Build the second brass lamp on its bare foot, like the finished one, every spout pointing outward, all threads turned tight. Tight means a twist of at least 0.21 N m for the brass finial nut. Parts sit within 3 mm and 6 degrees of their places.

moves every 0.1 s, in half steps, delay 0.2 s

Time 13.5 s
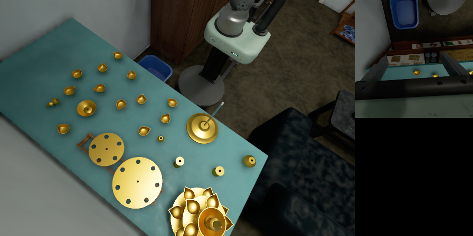C566 R493627470500600500581500442110e580542467

hold
R506500491
R516500478
R530500457
R543500434
R555500420
R560500414
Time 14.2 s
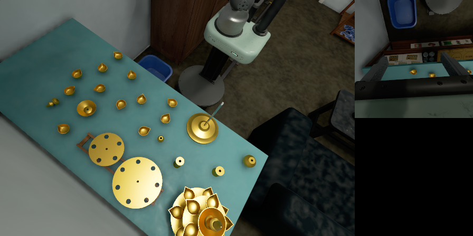C566 R498627462500600500581500442110e583542466

R560500411
R562500410
R562498410
R560498411
R560500411
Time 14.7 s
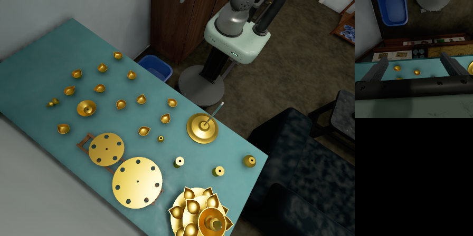C566 R515627438500600500581500442110e596540463

R562502410
R562500410
R560500411
R560500411
R562500410
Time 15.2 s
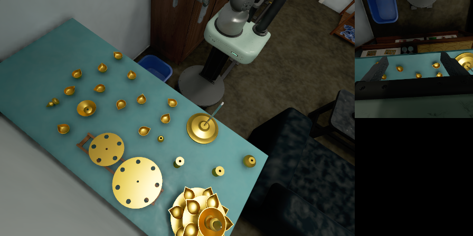C566 R532627413500600501581501442110e602540463

R562500410
R560500411
R557500413
R555500417
R546500432
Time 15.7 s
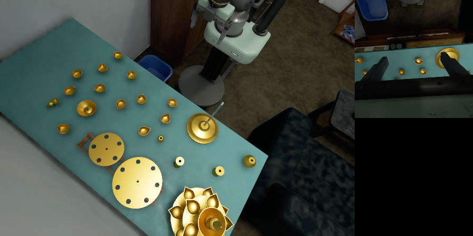C566 R549627388500600501581501442110e598541460

R532500453
R516500475
R506500491
hold
hold
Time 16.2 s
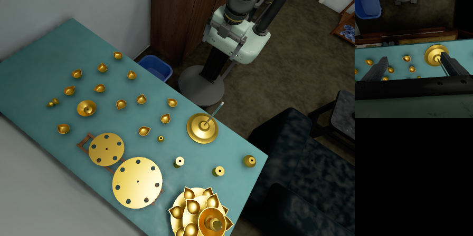C566 R558627374500600500581500442110e591541454

R508510491503510498464
R520520477505524494500
R534536459507540490500e442514461
R546548445512556486500e428524442
R550556434513566480500
R558558428511568479500
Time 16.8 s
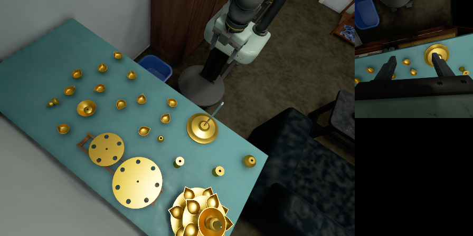C566 R563631369505600504569499428074e584543449

R558558428507570480500
R560560424503572478500
R560560424501572474500
R558558421496572475500
R556558419493572478500
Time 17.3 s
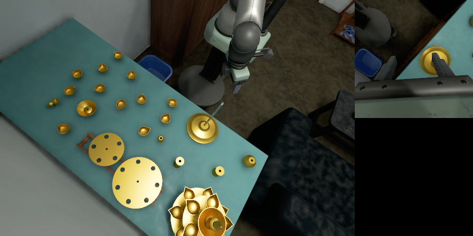C566 R578648349527596503511500401074e570553429

R554556419490572477500
R551556418487572477500e490526464
R550556417484572479500e495528461
R548556415482572483500e506528455
R545556418479572486500
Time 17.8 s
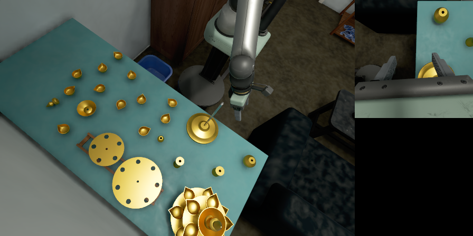C566 R594664327541587473445500417074e566561416

R544554419477572490500
R541554418477574493500
R537552424476570495500
R529548432478564497500
R521536451483548501500
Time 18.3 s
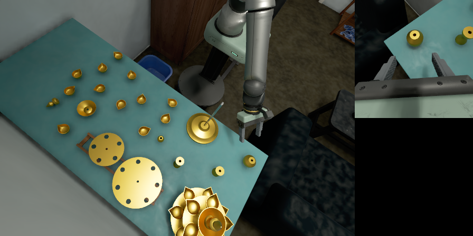C566 R608680304520574436404500471074e572572400

R514522469488532501500
R503506485493516500500
hold
R500498500
R500500500
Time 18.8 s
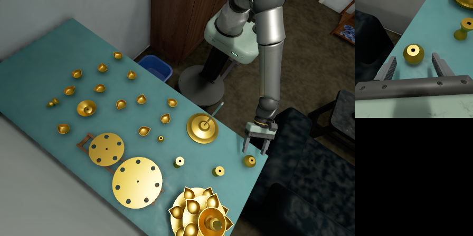C566 R613689292494565424400501509074e582584387

R499502498
R500508493
R500516487500500503500
R500528477
R498536471
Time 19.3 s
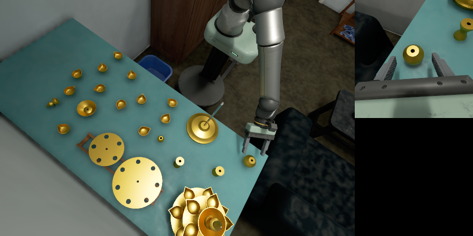C566 R613689291493564424400500509074e582585386

R498538471
R499532476
R499522483
R498512491
R500504497
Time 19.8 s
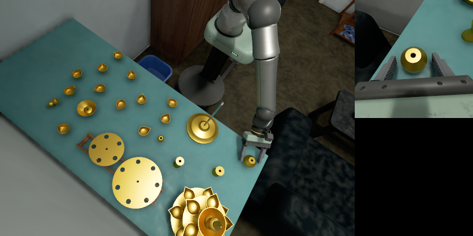C566 R613698284492564424400499509074e584595381

hold
R500500500
R500500500500502500500
hold
hold
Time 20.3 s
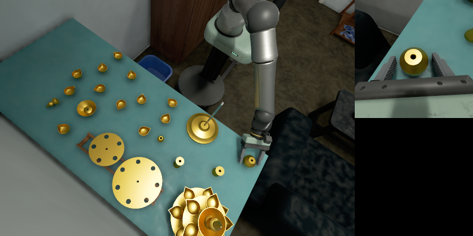C566 R613700283492564424400499510074e584596380

R500500500500500500460
R500500500500500500460
R500500500500500500460
R500500500500500500490
R500500500500500500490
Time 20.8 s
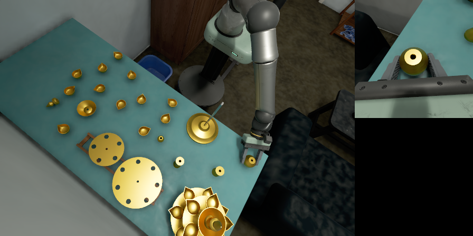C566 R613700283492564424401499510056e584597380

R500500500500500500490
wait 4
R500490500
R498476501e507478510
R494448502498502501500e512458519
R490426507498508501500
R479408516500514500500
R471398522500518500500
R465392524498522501500
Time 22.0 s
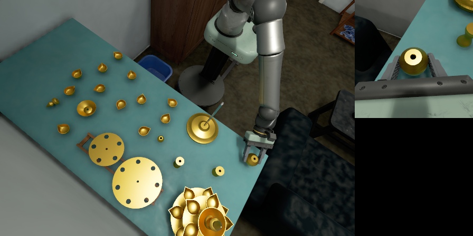C566 R611691284489564424401499513056e586589384

R464394525498524501500
R462394526498524501500
R462394526498524501500
R463394528500526500500
R463394528500526500500
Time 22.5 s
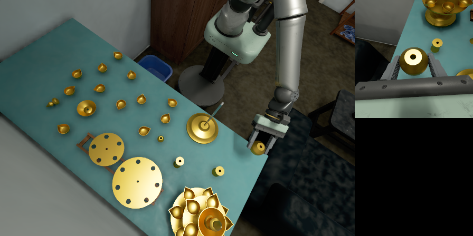C566 R603666290476564427405499530056e590569398

R459398529498524501500
R457406533498524501500
R444428543500524500500
R429454552500524500500
R416476562498524501500
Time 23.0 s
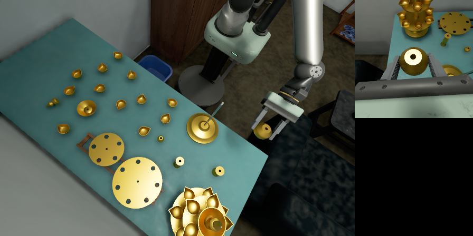C566 R592636299458564436416499554056e591557413

R411490568498524501500
R413496567500524500500
R421496561500522500500
R442496547498516501500
R463496531500510503500
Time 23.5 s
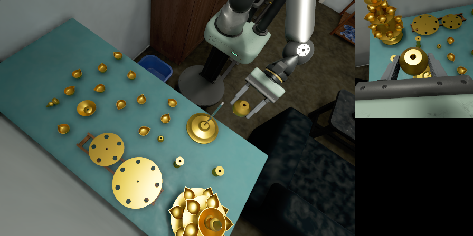C566 R569630315445564447430499571056e589550425

R481498515501506502500
hold
hold
R503496500
hold
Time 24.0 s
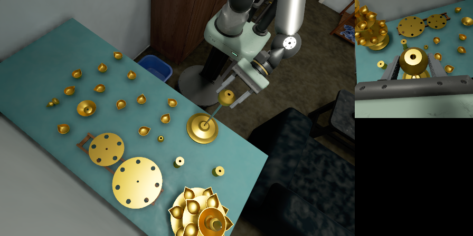C566 R560630323440564452436499577056e589548429

hold
R500498500
R500500500
R502504499
R502506499
R502508499
R501508502499500498500
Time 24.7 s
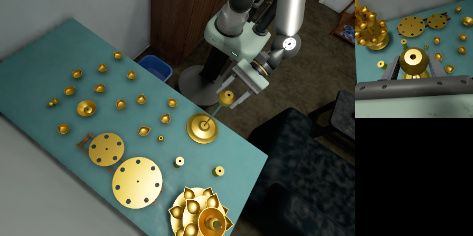C566 R560631322440564452437499577056e589548429

R501506502
R501506502
R501508502
R501508502
R500506500
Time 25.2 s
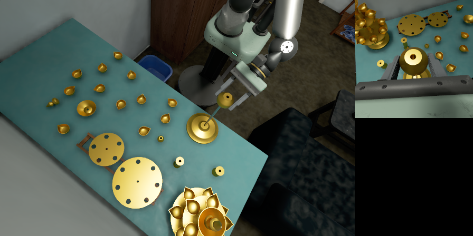C566 R560634322441564452437500577056e588549427

R500506500
R501506502
R501504502
R501502502
hold
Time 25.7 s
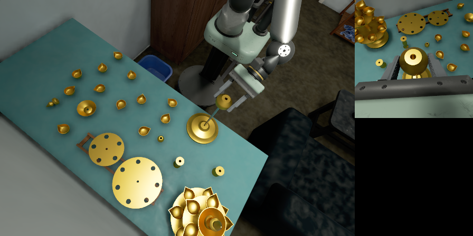C566 R560637322441564452437499577056e588550426

hold
R500510500
R500526500
R502548499
R501564502
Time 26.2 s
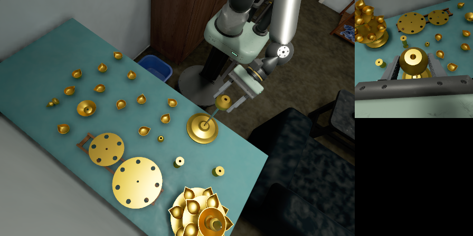C566 R560639322441564452436500577056e588550425

R501574502
R501574502
R501574502
R500574500
R501574502
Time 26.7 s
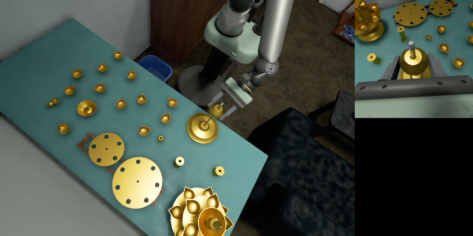C566 R560657322441564452436499577056e586556415

R501574502
R501574502
R500570500
R500556500
R500540500
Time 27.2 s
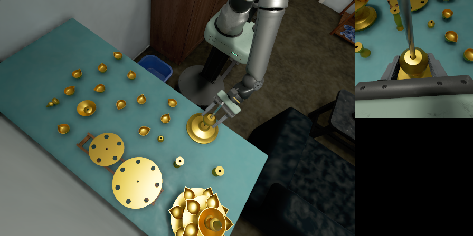C566 R560679322441564452437500577056e583567401

R501522502
R501510502
hold
R500498500
hold
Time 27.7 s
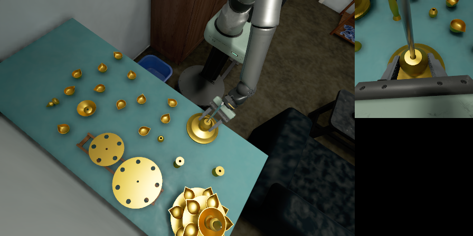C566 R560690322441564452437500577056e582574395

hold
R500500500500500500516
hold
hold
R500502500
hold
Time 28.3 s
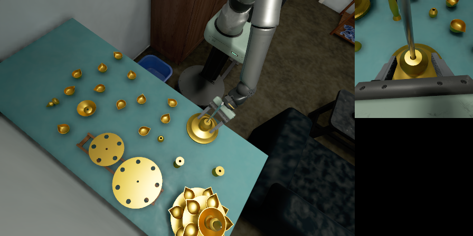C566 R560689322441564452437499577072e582574395

hold
hold
R505492504
R510484510
R515472519
R513464530502502499500
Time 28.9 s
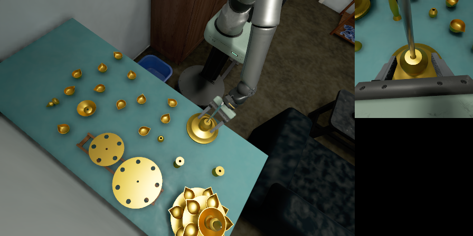C566 R561688323441564452437499577072e582574395

R501462550503506498500
R484466565504508495500
R470474579506510491500
R457478588507512490500
R450480583507512490500
